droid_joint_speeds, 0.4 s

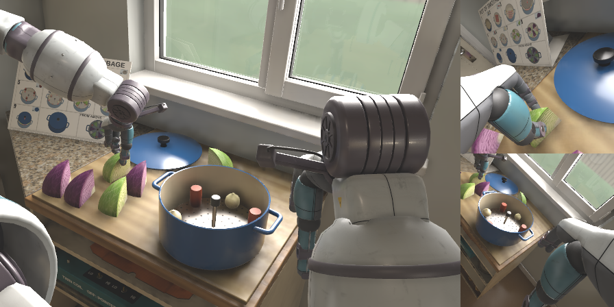R joints 34 66 44 131 -86 105 -170, 450 -453 295, 1 0 -100, 92 39 1, 119, tips 21 -14 152, 30 130 154, 6 130 154. L joints 143 32 -125 107 78 -92 140, 735 190 76, 0 0 -100, -36 -93 0, 8, tips 21 -38 153, 24 -78 154, 9 -54 85. Torso joints 395. Base. Camera -23 -551 672, 79 39 -48, 48 -87 9

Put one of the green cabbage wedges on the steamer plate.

[0.00, 0.00, 0.01, 0.00, 0.00, 0.00, 0.00, 0.00, 0.000, 0.000, 0.000, 0.000, 0.000, 0.000, 0.000, 0.000, 0.000, 0.07, 0.04, 0.03, 0.07, -0.05, 0.02, -0.17, 1.00, 0.003, -0.007, -0.003, 0.001, 0.006, -0.001, 0.000, 0.000, -0.010, 0.000, 0.000, 0.000, 0.000]
